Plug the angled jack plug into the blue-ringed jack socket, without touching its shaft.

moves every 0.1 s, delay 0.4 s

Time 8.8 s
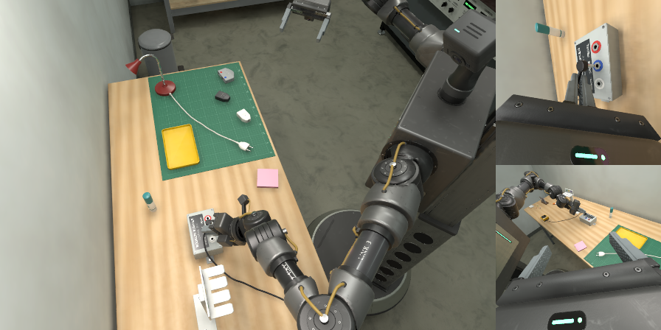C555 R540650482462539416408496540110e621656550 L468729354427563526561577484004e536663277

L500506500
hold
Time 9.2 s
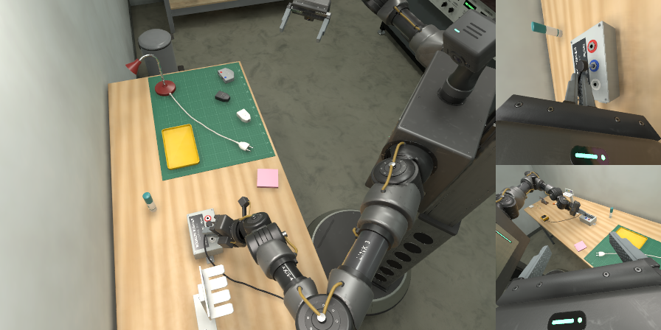C555 R540650482462539416408496540110e621656550 L468731354427563526561577484004e536663277

L500501500500500500512
L501499500
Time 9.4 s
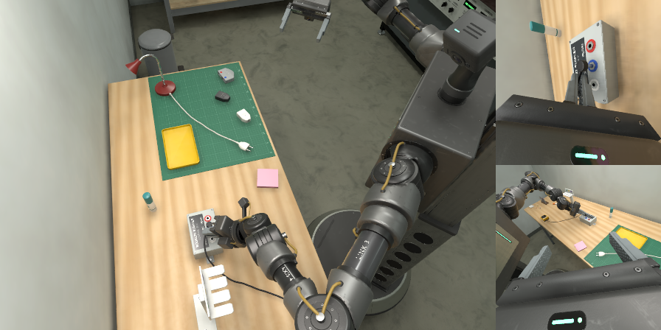C555 R540650482462539416408496540110e621656550 L468732354427563526561578484004e536664277

L505496498
L509491497
L510486497499500499500
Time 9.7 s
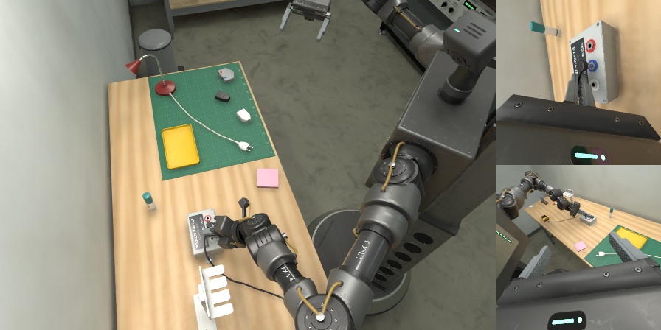C555 R540650482462539416408496540110e621656550 L468732354427563526561578484004e536664277

L506484501499500497484
L499488511498500496500
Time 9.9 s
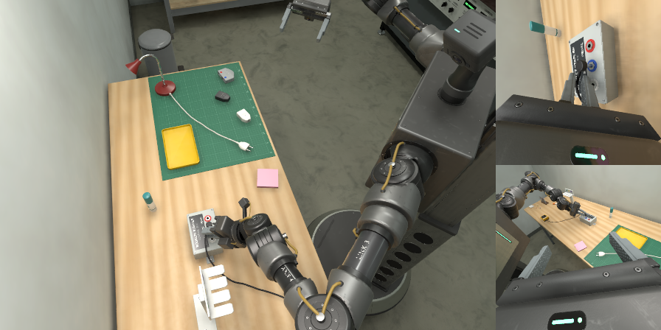C555 R540650482462539416408496540110e621656550 L468732354427563526561578484016e536664277

L494494520498500496500
L492501521499500497500
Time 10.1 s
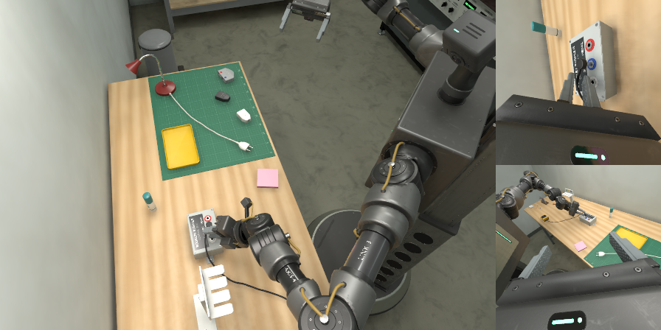C555 R540650482462539416408496540110e621656550 L470730353427563526561578484016e537663276

L494506516499500498500
L497505508
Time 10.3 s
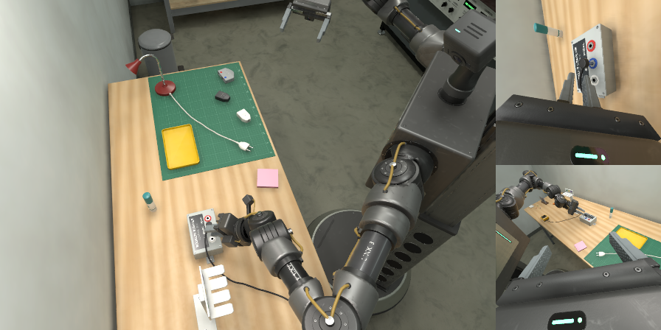C555 R540650482462539416408496540110e621656550 L471727354428565525563576483014e537662275

hold
hold
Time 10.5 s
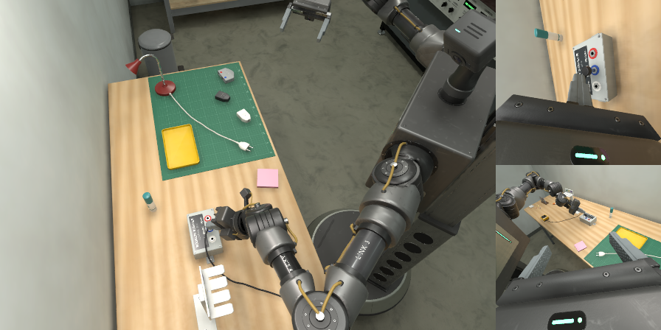C555 R540650482462539416408496540110e621656550 L470726358430567525564574482000e533664279

hold
hold
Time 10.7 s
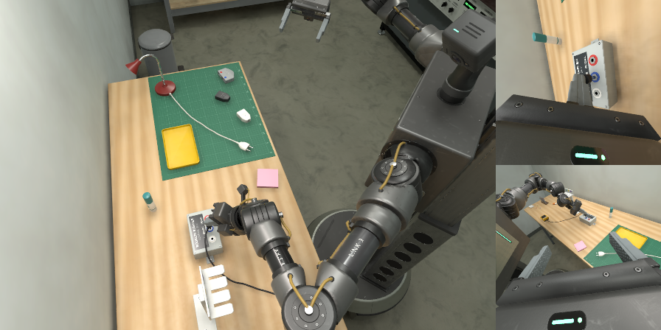C555 R540650482462539416408496540110e621656550 L469728361431568524565573482000e529666282

L500501500
L500503500
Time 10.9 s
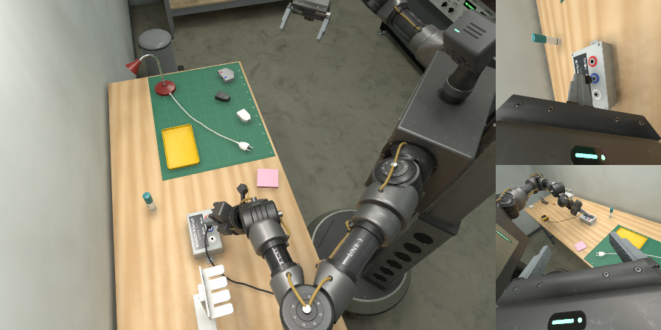C555 R540650482462539416408496540110e621656550 L468728361431568524565573482000e528667283

L501505500
L501506500
L501507500
L500508500
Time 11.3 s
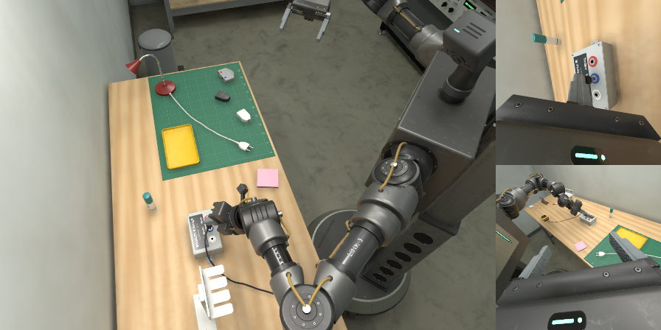C555 R540650482462539416408496540110e621656550 L468728361431568524565573482000e528667283

L500509500
L500508500
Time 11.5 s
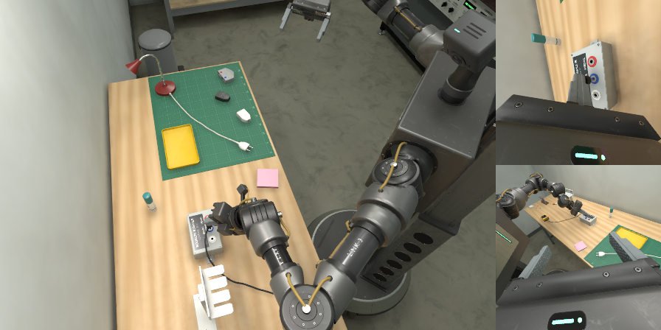C555 R540650482462539416408496540110e621656550 L468728361431568524565574482000e528667283

R500500500 L500509500
L500510500
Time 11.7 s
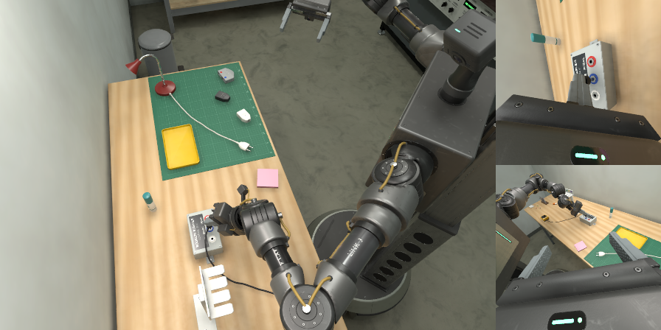C555 R540650482462539416408496540110e621656550 L469729361430567524565574482000e528667282

L500512500
L500513500
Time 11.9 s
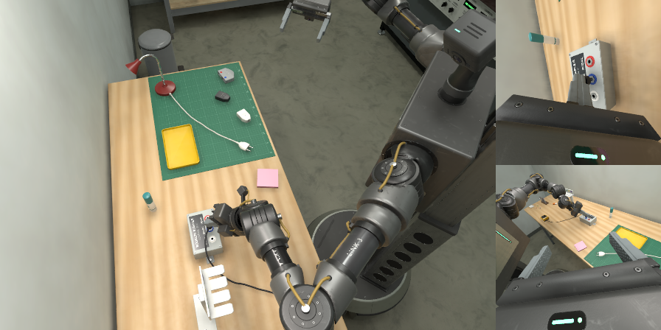C555 R540650482462539416408496540110e621656550 L468730361430567524565574482000e528668282

L500513500
L500512500
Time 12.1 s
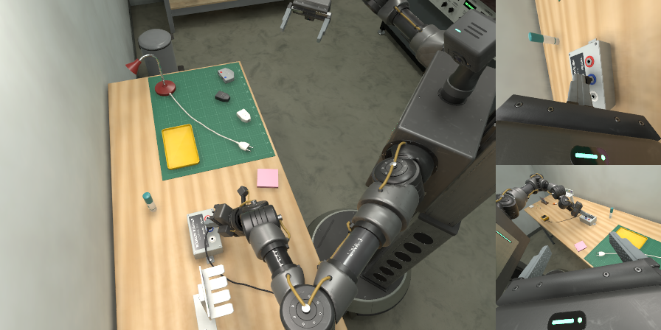C555 R541650482462539416408496540110e621656550 L468731361430567524564574482000e528668282

L500512500
L500513500
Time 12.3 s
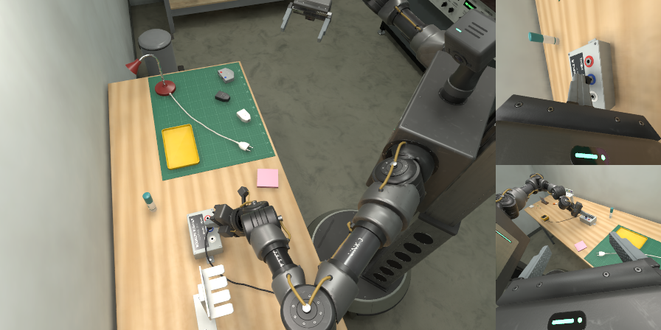C555 R541650482462539416408496540110e621656550 L468731361429567524564575482000e528668282

L500514500
hold
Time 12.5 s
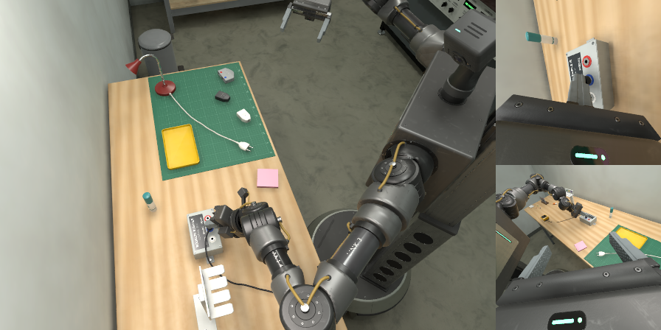C555 R541650482462539416408496540110e621656550 L468733361429567524564574482000e528668282

L498502500500500499500
L499503500500500498500
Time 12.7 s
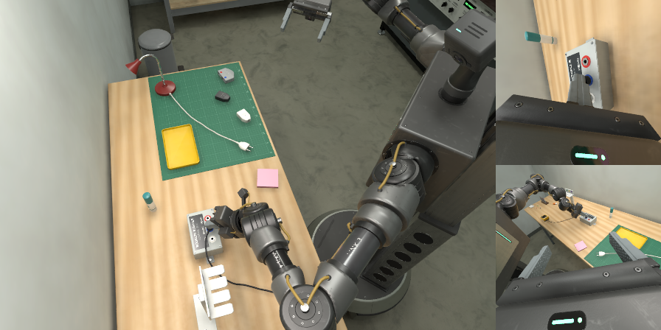C555 R541650482462539416408496540110e621656550 L468733361429566524564575482000e528668282

hold
hold
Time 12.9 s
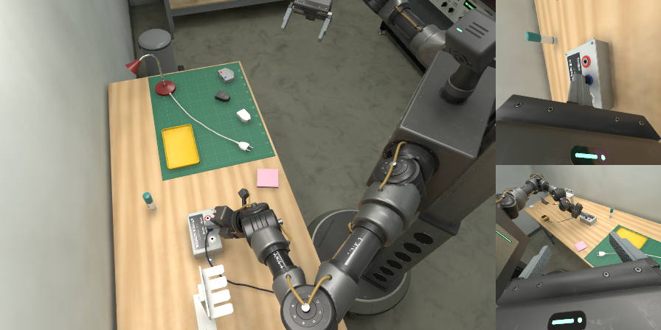C555 R541650482462539416408496540110e621656550 L468733361429566524563575482000e528668282

hold
hold
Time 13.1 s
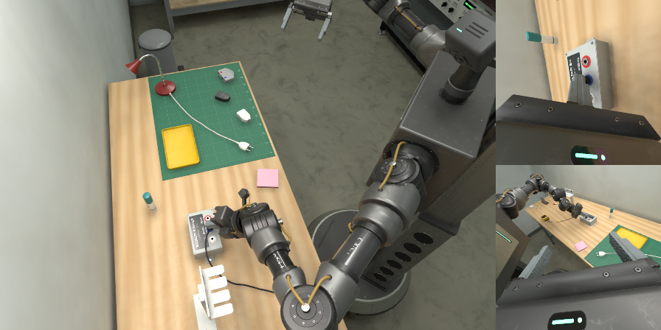C555 R541650482462539416408496540110e621656550 L468733361428566524563575482000e528668282

L501494500500501497500
L503485499500501497540
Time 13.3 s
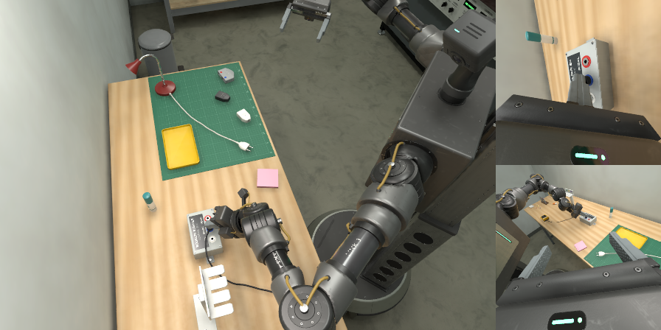C555 R540650482462539416408496540110e621656550 L468733361429566524564575482000e528668282

L508475498500500499540
L515471496500500500540
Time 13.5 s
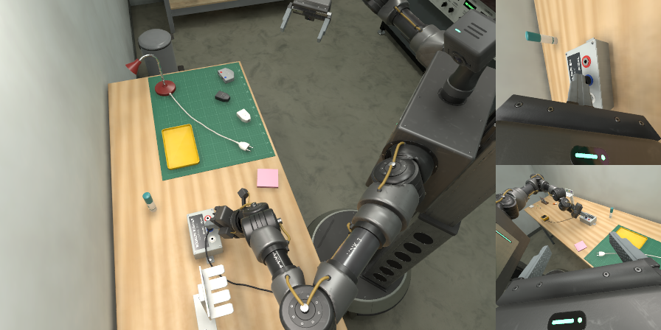C555 R541650482462539416408496540110e621656550 L468733361429566524564575482000e528668282

L519469494500500500540
L520470493500500500530
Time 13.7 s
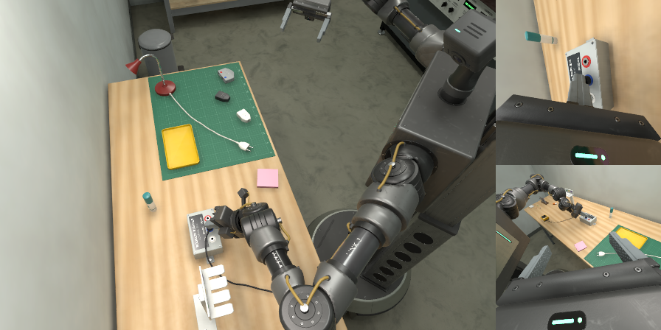C555 R540650482462539416408496540110e621656550 L468733361430567524565574482000e528668282

L516476494
L511482495
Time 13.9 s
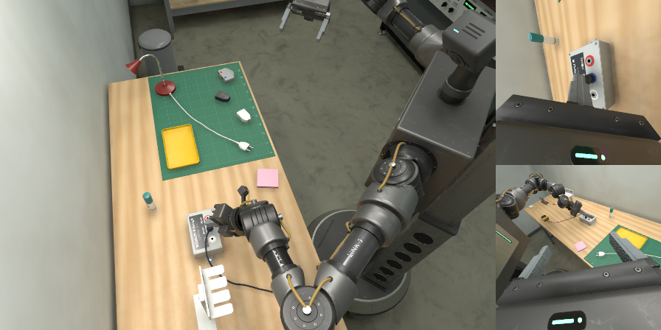C555 R540650482462539416408496540110e621656550 L470728361431568525566573482000e529667282

L506490497
hold
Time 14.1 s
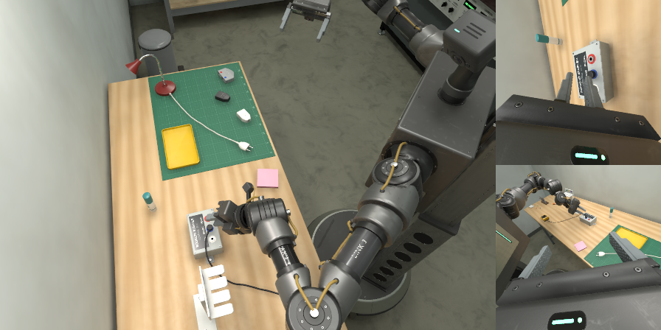C555 R540650482462539416408496540110e621656550 L473722360431568525565573482029e530665281

hold
hold
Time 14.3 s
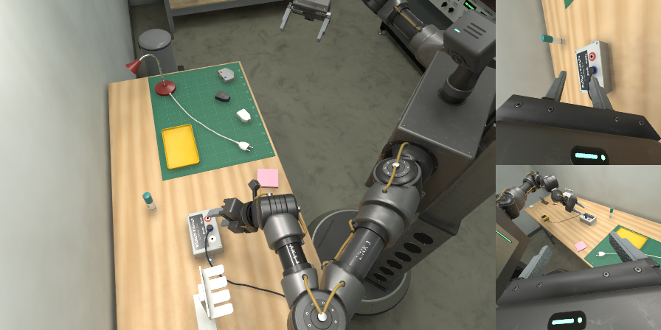C555 R540650482462539416408496540110e621656550 L477716358431567525565574482045e531663280

hold
hold
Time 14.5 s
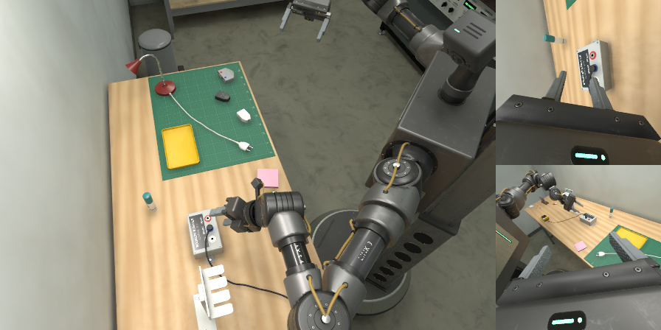C555 R540650482462539416408496540110e621656550 L478714358431568525565574482045e532663279

hold
hold
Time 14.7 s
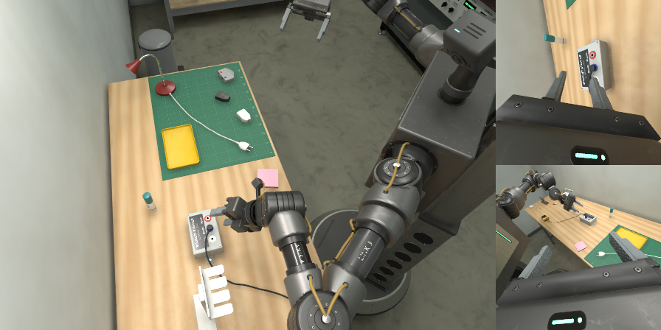C555 R540650482462539416408496540110e621656550 L479714358431568525565573482045e532663279

hold
hold
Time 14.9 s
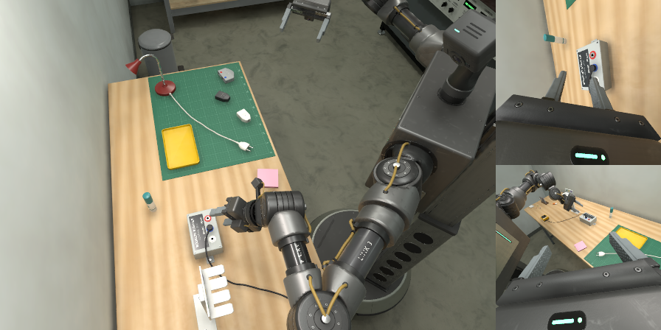C555 R540650482462539416408496540110e621656550 L479714358431568525565573482045e532663280

hold
hold
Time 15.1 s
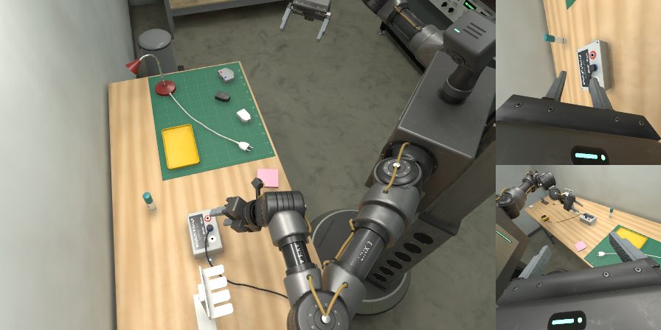C555 R540650482462539416408496540110e621656550 L479714358431568525565573482045e532663280

hold
hold
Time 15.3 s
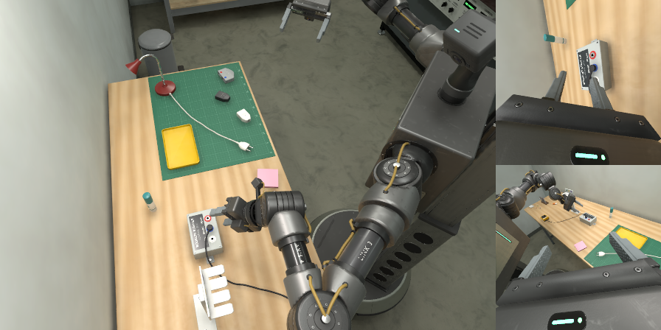C555 R540650482462539416408496540110e621656550 L479714358431568525565573482045e532663280

done
